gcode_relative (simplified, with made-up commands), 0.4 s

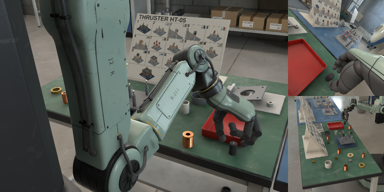R 462 -43 59, 0 0 -100, 48 -87 0, 38, tips 19 28 149, 30 84 150, 8 85 150, -13 48 80. Base. Camera -177 -348 565, 62 63 -47, 69 -72 -5

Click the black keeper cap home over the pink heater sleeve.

G91 G1 X3.4 Y0.4 Z-22.9 A0.0 B0.0 C-0.2 S22.4
M100 (thumb) 0.2 5.8 0.0
M100 (index) 0.1 -6.9 0.0
M100 (middle) 0.0 -5.8 0.0
